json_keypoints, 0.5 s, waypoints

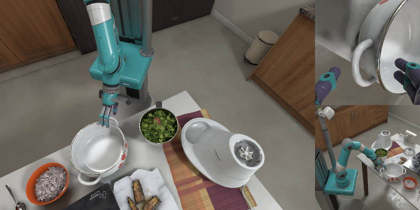R 430 155 99, 48 0 -88, 88 -1 48, 71, tips 0 -43 122, 10 42 123, -10 42 123. Camera 680 390 705, -51 -9 -85, -25 97 5
{"arm": {"points": [372.5, 154.8, 204.4, 390.2, 155.4, 77.2, 470.3, 154.6, 121.2], "thumb": [0.0, -43.4, 122.2], "index": [9.7, 42.4, 123.2], "middle": [-9.7, 42.3, 122.9]}}

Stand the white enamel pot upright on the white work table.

{"arm": {"points": [357.0, 155.3, 284.8, 374.3, 155.7, 157.6, 454.6, 155.0, 201.3], "thumb": [0.0, -43.8, 121.9], "index": [9.7, 42.1, 123.1], "middle": [-9.7, 42.3, 122.6]}}
